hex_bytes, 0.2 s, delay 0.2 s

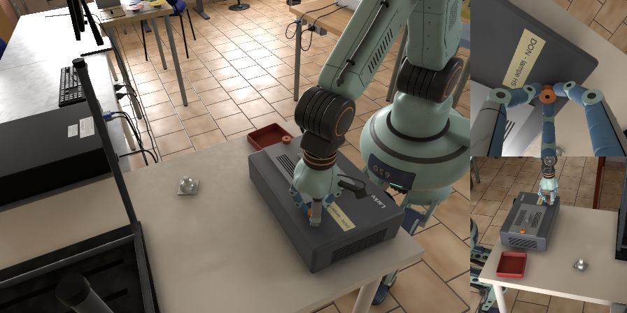R 120 547 436, 0 100 -1, -93 0 -37, 19, tips 0 -19 146, 14 7 146, -15 8 146. Base. Camera 664, -6 65 76, 100 9 0

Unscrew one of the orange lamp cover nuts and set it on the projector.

800800800800800800DBE80079881B85B84E8277A684081A800800800
